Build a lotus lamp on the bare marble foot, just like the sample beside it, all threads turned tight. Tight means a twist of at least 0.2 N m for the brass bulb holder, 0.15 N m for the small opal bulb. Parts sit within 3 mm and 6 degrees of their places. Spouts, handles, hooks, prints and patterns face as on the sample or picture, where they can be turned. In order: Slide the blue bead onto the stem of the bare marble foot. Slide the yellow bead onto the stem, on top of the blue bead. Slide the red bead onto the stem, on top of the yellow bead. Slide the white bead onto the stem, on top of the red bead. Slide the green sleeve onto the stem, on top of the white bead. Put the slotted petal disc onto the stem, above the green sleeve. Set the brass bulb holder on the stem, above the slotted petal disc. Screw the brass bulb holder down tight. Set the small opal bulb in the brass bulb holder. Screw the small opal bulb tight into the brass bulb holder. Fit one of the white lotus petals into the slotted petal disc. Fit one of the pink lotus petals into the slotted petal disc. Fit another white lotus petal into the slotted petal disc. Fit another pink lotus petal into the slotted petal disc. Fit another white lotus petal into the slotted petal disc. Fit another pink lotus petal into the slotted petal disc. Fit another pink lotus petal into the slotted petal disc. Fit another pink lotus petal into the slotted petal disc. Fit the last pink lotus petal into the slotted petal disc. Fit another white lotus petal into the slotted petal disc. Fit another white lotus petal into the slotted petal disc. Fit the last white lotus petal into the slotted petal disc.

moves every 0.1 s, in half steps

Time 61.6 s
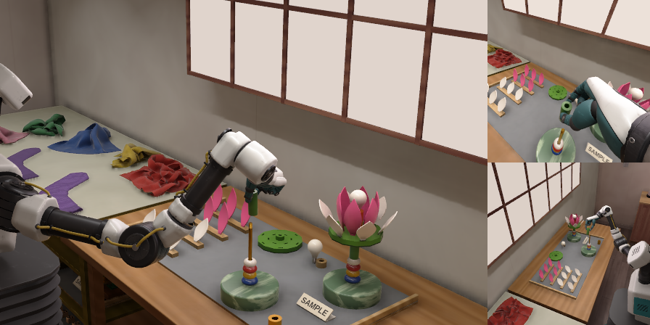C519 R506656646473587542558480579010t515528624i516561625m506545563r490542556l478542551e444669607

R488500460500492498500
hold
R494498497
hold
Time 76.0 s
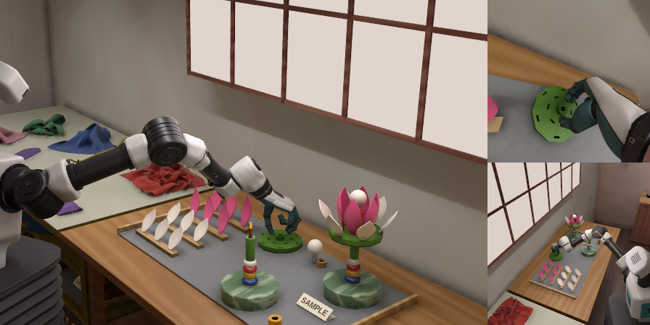C519 R528713720502600500597498525035t515522624i523572625m506572625r490540566l479539560e451626661

R496518501t500504500i500496500m500496500
R496514501t500503500i500496500m500496500
R496508499t500503500m500496500
R496502499t500503500i500496500m500496500
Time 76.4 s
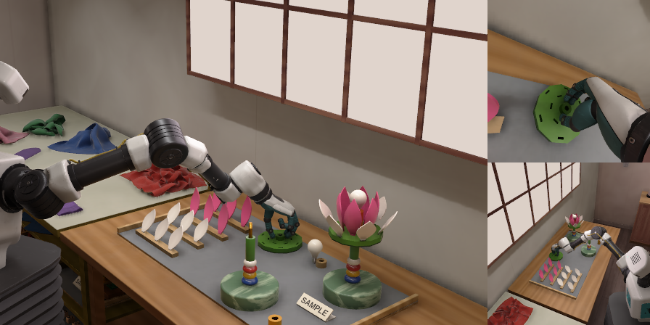C519 R528716720502600500597498525027t515526624i523568625m506567625r490540566l479539560e451628662

Rt500503500i500496500m500496500
Rt500503500m500496500
Rt500504500i500496500m500496500
R496496497i500496500m500501500
Rt500499500
Rt500503499i500499500m500498499
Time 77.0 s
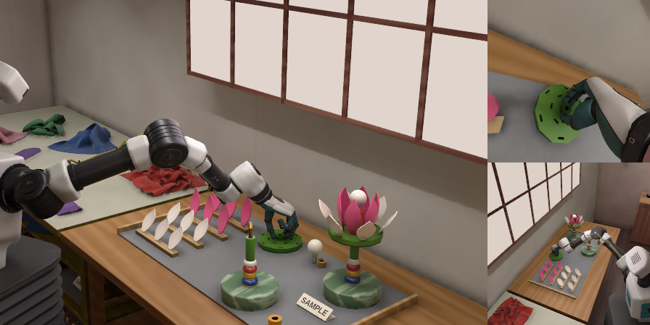C519 R528716720502600500597498525022t515528624i524563625m506565625r490540566l479539560e451628662

Rt500510497i499497498m500494498r500500498l500500498
Ri499497499r500500497l501500497
Rt501512497i499495498m500494498
Rt501513497i499494499m500494498r500500497l501501497
Rt501514496m500493498r500500497
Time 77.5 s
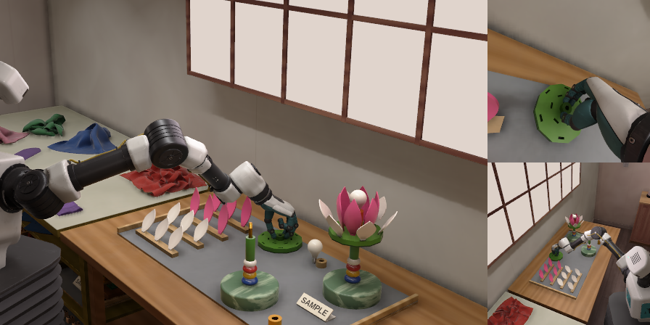C519 R528716720502600500597498525018t515530624i523563625m506564625r490540563l479539557e451628662

Ri499494498l500500498
Rr500500497l500500498
R496494499l500500498
R496480499
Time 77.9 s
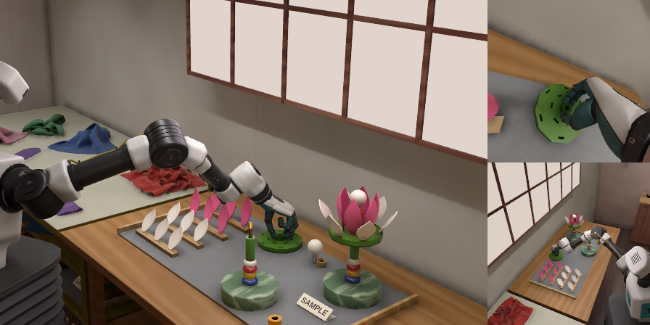C519 R528716720502600500597498525018t515530624i523563625m506563625r490540559l479540553e451628662

R494460499502502500500r500501497l500501498
R483434495502512500500t501514496i499493498m500492497
R469414489502522502500
R454404487501530504500t501516495i499492498m500491496r500501499l500501499
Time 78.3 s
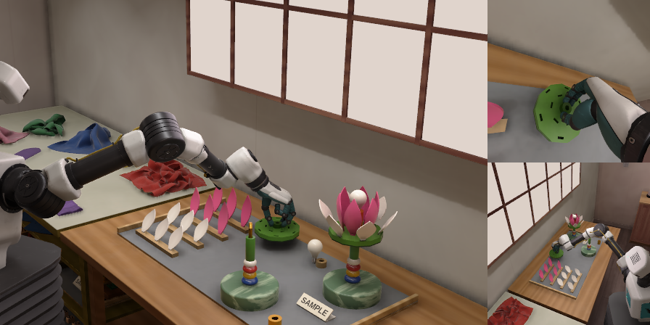C519 R525704719501600501599499515018t515530624i523563625m506563625r490541557l478541552e449623658

R446408483501532504500t502518494i499491497m499490496
R452428486501528504500t502520494r500501499
R465450488501520504500r499501499
R481474493
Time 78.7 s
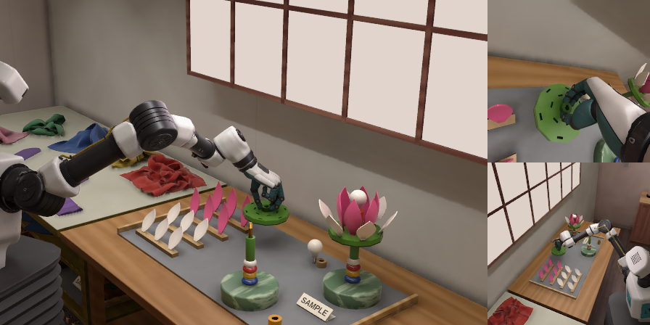C519 R517691717499600503600502499017t516531624i524563625m505563625r490542556l478542551e445614653

R492486497500504500500
hold
hold
hold
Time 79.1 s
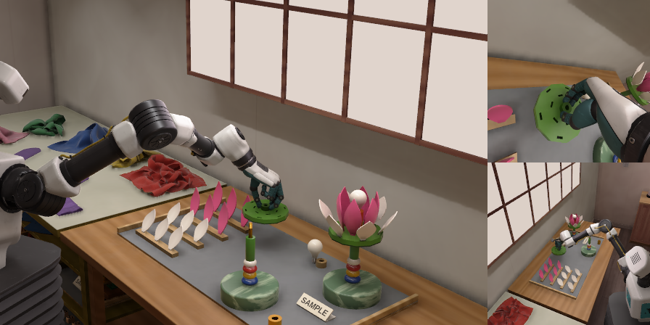C519 R517691717499600503600501498017t516531624i524563625m505563625r490542556l478542551e445614653

B498498499
B492494494
R497496495 B484487489
B477481483
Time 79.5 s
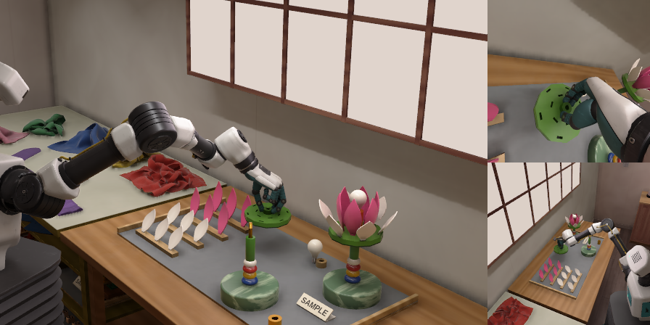C519 R519691707499600502600501496017t516531624i524563625m505563625r490542556l478542551e445614646

B471476479
B467473477
Rt500519493r500501500 B466472477
B468474477
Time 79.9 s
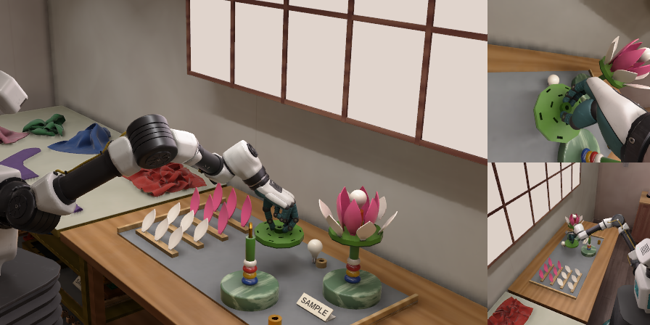C519 R525691675499600503599502489017t516531624i524563625m505563625r490543556l478542551e448614622

B472478479
B478483484
B486488490
hold
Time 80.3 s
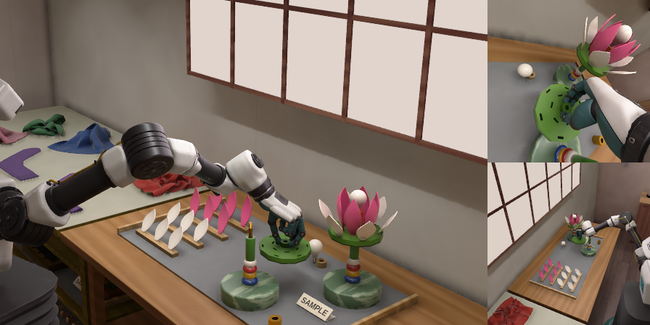C519 R528691656499600503599501485017t515531624i524563625m505563625r490543556l478542551e448613604

hold
hold
hold
R497494493500500500500
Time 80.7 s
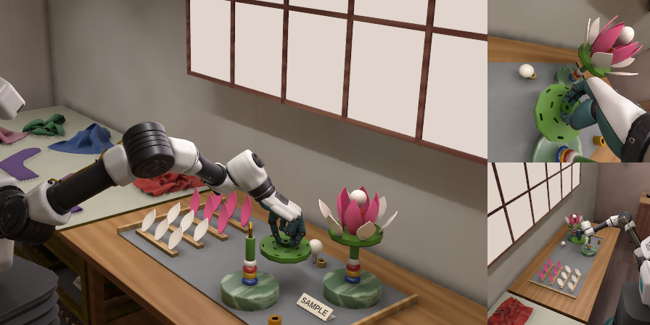C519 R528691658499600503599501485017t515531624i524563625m505563625r490543556l478542551e448613604

hold
hold
hold
hold
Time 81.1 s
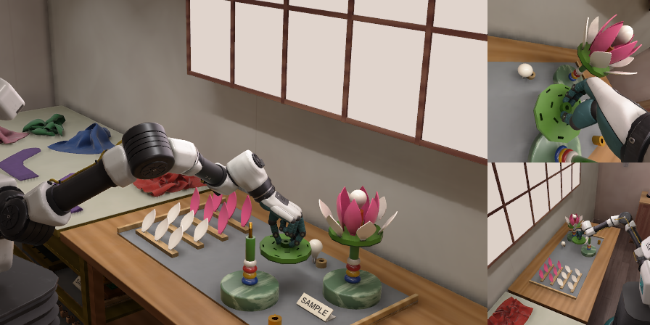C519 R528691657499600503599501485017t515531624i524563625m505563625r490543556l478542551e448613604

R496476497500502500500
R495454495500506498500
R491420493498512498500
R487400490499516496500t501518494m500489495
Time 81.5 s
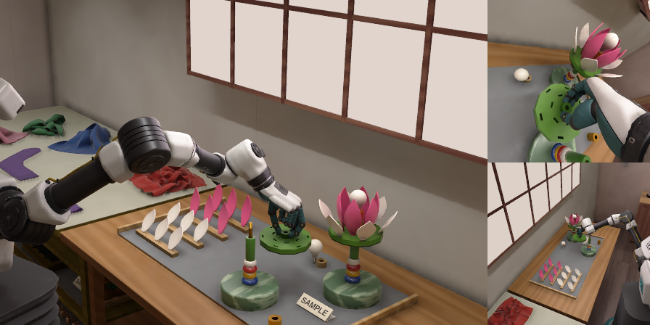C519 R527681656500600502598501479017t515531624i524563625m505563625r490543556l478542551e446610604

R484382487499518496500
R475384482499518496500
R458402473498520498500
R439430464498522502500
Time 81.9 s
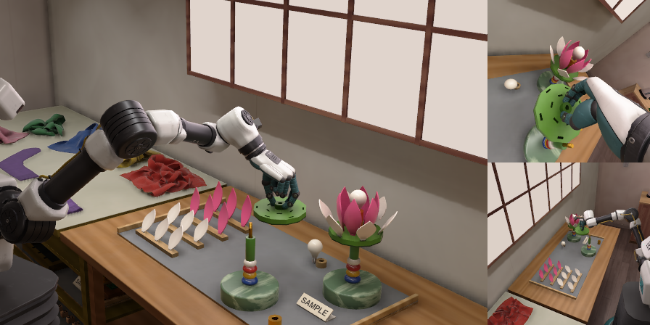C519 R522661652503600502594498467017t515531624i524563625m505563625r490543556l478542551e439601602

R418466455495524503500
R410492453495526503500
R423514461496522501500
R450520474498516500500
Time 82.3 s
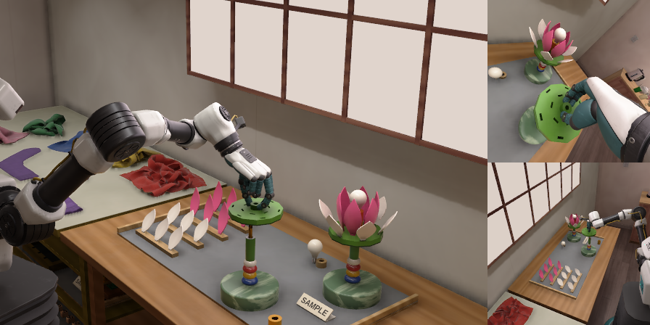C519 R507661644502600499588498453017t515531624i524563625m505563625r490543556l478542551e434600591

R474516488500510500500
R488506496
hold
hold
hold
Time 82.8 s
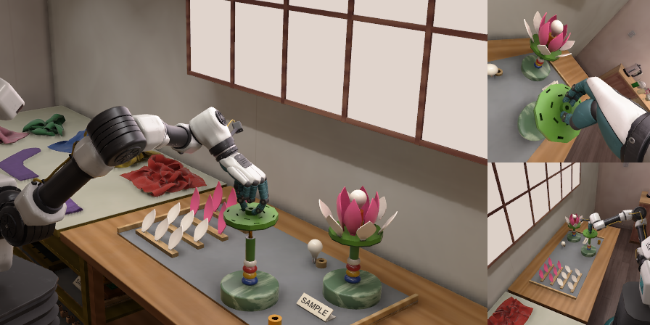C519 R505663643502600499586498450017t515531624i524563625m505563625r490543556l478542551e435601589

R498502500498498502500
R498508502495494503500
R498512502
R496516501498498500500
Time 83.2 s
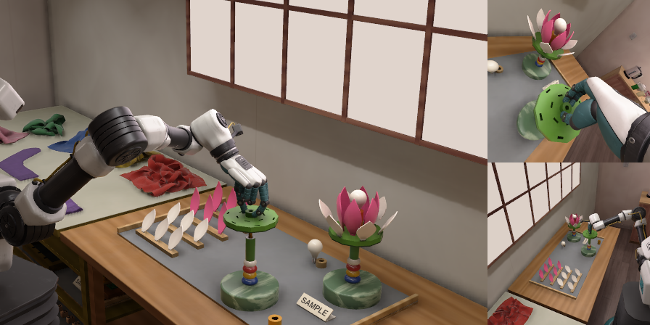C519 R505665644500600497588499452017t515531624i524563625m505563625r490543556l478542551e436601590

R496526499
R496536499
R496540499
R496536499
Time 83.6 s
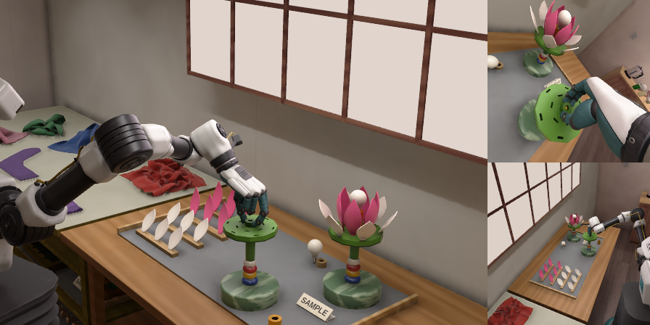C519 R505672643500600497588498452017t515531624i524563625m505563625r490543556l478542551e439605588

R498520500
hold
R496496499
hold
hold
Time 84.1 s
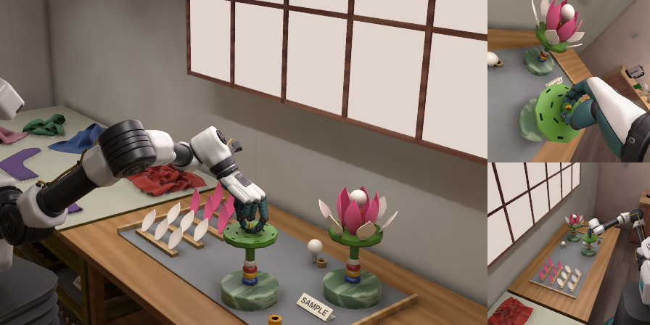C519 R505675643500600497588498452017t515531624i524563625m505563625r490543556l478542551e440607588

Rt500509498i499495499m500495498
Rt500499500i500499500m500499500
Rt500498500i500502500m500502500
R498492502t500496500i500504500m500504500
R496480501t500490500i500511500m500511500r500499502l500499501
R496464499500498500500t500483500i500518500m500518500r500500504l500500503
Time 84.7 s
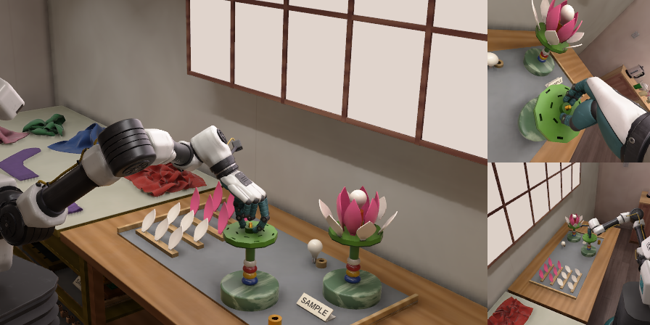C519 R505674644500600497588498452027t515526624i524567625m505568625r490543556l478542551e440606588

R498452498500492502500t500486500i500514500m501514500r500499504l500499504
R501452496499482508500t500492500i500508500r500497504
R510468489498464514500r500497504l501498505
R519486483499448522500r500498504
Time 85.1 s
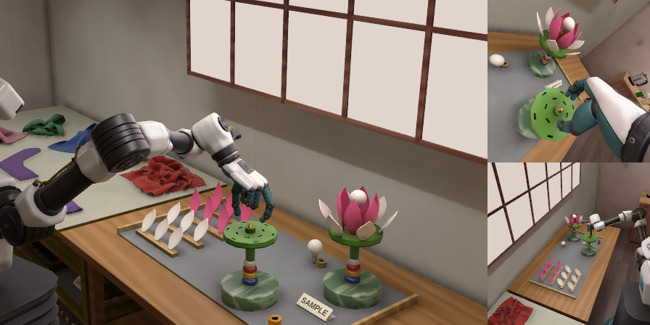C519 R506666643496600496593502463054t515512624i524581625m506582625r490540562l478540556e437605586

R531500471498438524500r500500502
R538506464499434522500r500500502
R541510458499432518500r500501502l500500501
R539514456499430516500
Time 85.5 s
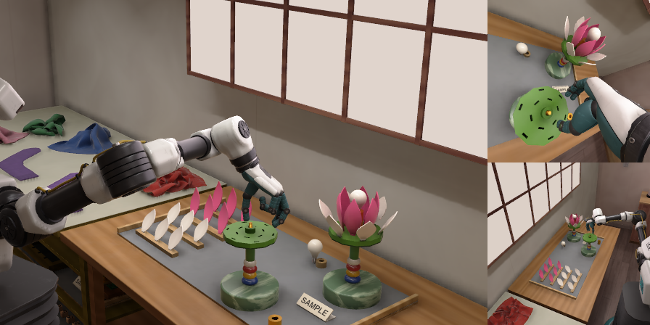C519 R513667636483598491598517505054t515512624i524581625m506582625r490540565l478539559e442616577

R536518453500430514500
R530524454502430514500
R524532453502430512500
R517536456502430511500
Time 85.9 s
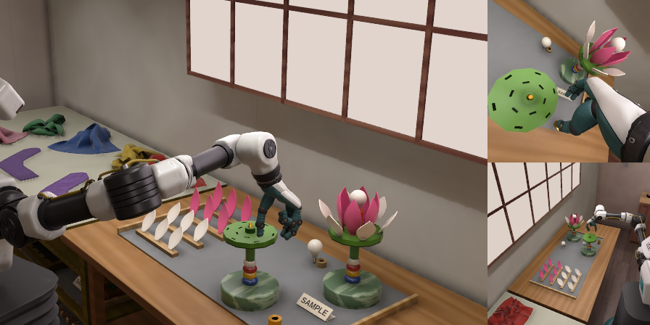C519 R519673627479596483583527549054t515512624i524581625m506582625r490540566l478539559e445625573

R509540457503428509500
R505544456503428509500
R499548457503428507500
R497548457505428505500
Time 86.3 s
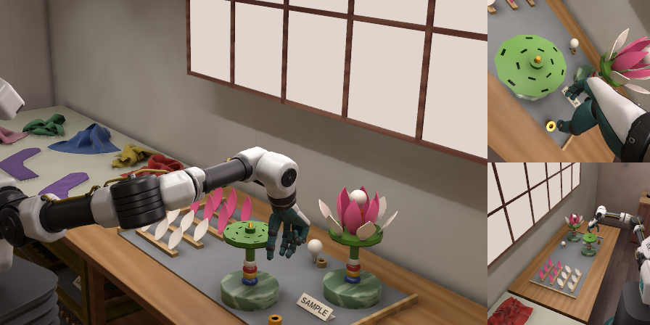C519 R521682618483596476549529582054t515512624i524581625m506582625r490540566l478539559e447630573

R493550456508428503500
R491550454508428501500
R487552453508428499500
R485554453509428497500
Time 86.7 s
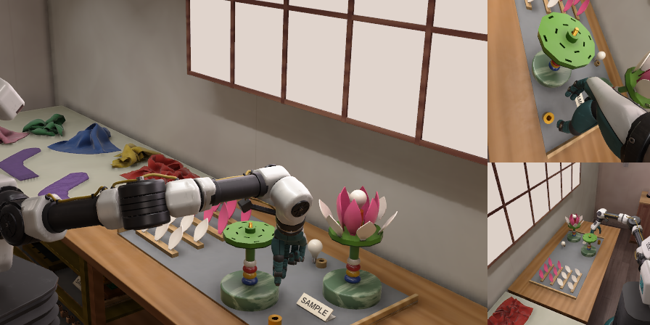C519 R521693610494597475505525597054t515512624i524581625m506582625r490540566l478539559e450633576

R485552457511432496500
R484548461511436496500
R484536471509450495500
R487524482507464497500
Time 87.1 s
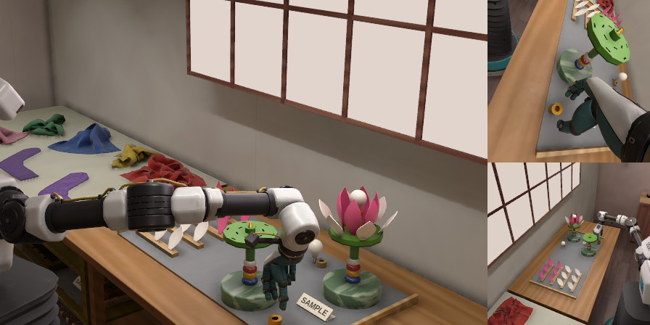C519 R520703603505598482465519592054t515512624i524581625m506582625r490540566l478539559e452636580

R489510492504482499500
R490500496502492498500
hold
hold
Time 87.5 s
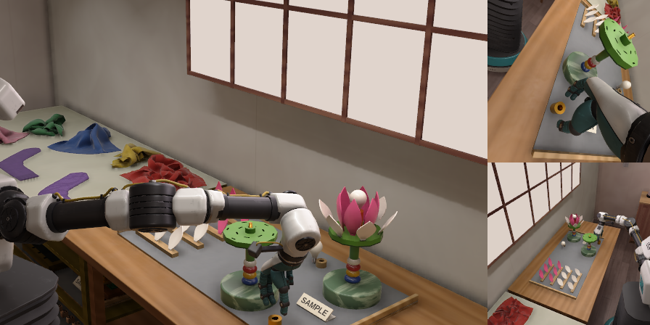C519 R520705602508599485457517589054t515512624i524581625m506582625r490540566l478539559e453636581

hold
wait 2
R492510499t500505500i500495500m500495500
R492524499
R492538499t500505500i500495500m500495500
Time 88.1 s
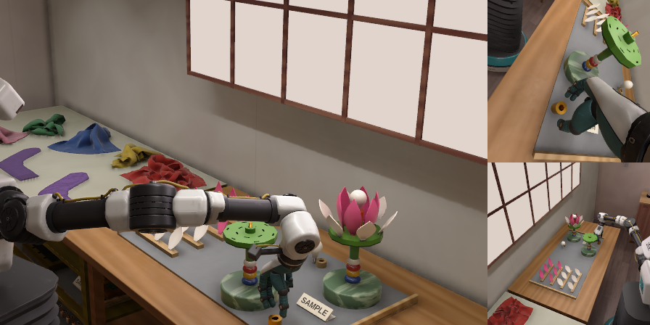C519 R520707602507599485457517589048t515515624i524578625m506578625r490540566l478539559e453637581

R492538499498502500500t500504500i500495500m500495500
R490532498t500504500i500495500m500495500
R490520498t500504500i500495500m500495500
R490508498t500504500i500496500m500495500
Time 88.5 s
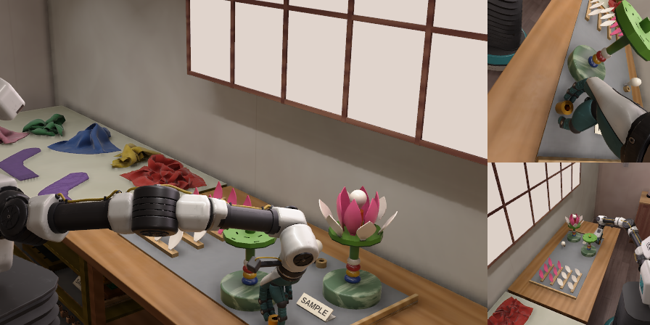C519 R520715602507598484458518589038t516520624i524572625m506572625r490540566l478539559e454639582

Rt499504500i500496500m500495500
Rt499504500i500496500m500495500
Rt500504500i500496500m500495500
Rt500505500i500496500m500495500
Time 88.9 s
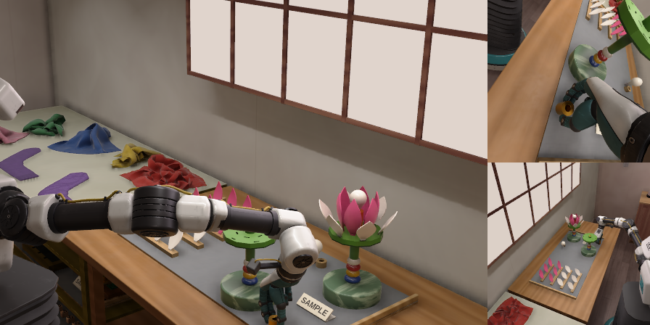C519 R520715602507598484458518589029t515524625i524567625m506567625r490540566l478539559e454639582

Rt501500500i500496500m500500499
Ri500495500m500501500
Rt501508498i499498499m500496498r500500499
Rt501517496i499495498m500492498r500500497l501500497
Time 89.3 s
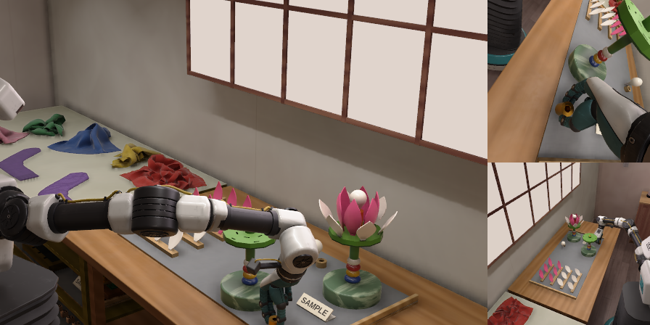C519 R520715602507598484458518589026t515524624i524565625m506566625r490540566l478539559e454639582

Rt501515497i499497499m500493499
R492492499t501515496i499494498m499493498r500500497
R492478499r500500497l501501498
R492456501t500514497i499493498l501501498
